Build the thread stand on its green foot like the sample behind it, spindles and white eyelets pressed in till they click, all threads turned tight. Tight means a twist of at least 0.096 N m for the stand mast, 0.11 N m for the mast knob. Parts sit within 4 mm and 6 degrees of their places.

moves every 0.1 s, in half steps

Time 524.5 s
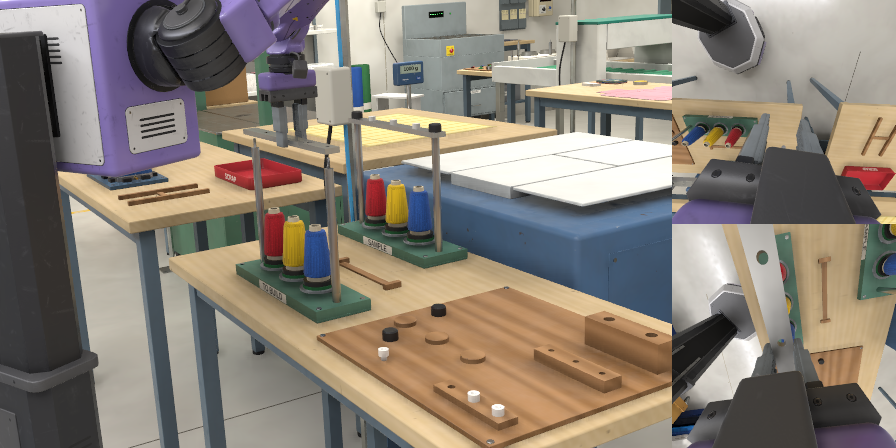C515 R475564649500600500587500549028e507476579 L380547690500600500464501593040e301512668

R503498500
hold
hold
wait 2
R499502498
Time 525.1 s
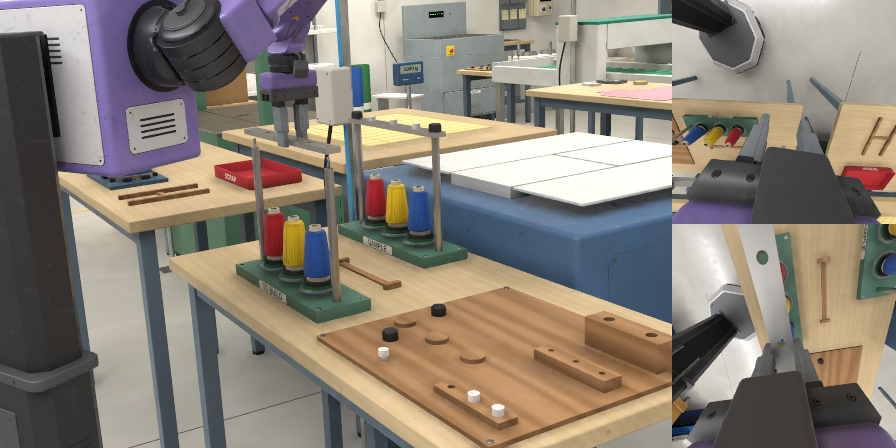C515 R475565649500600500587500549028e506475579 L380547690500600500464500593040e301512668

R500508500500502500500
R500516500
R500524500
R500532500
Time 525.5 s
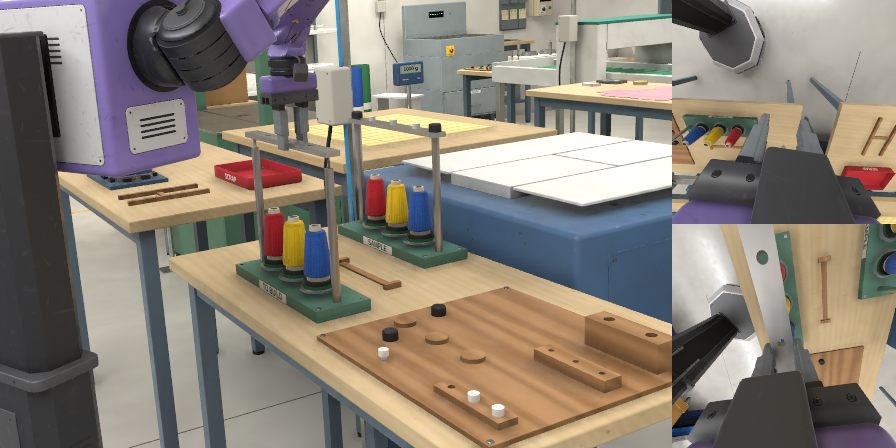C515 R475567649500600500588500548028e506475580 L380547690500600500464500593040e301512668

R499536498500500500500
R499530498
R500518500
hold
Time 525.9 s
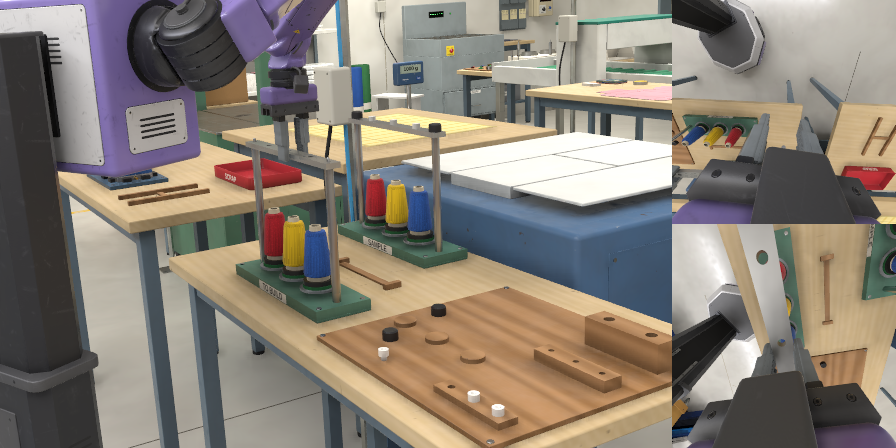C515 R475571649500600500588500548028e506477582 L380547690500600500464501593040e301512668

hold
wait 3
R502502499
hold
hold
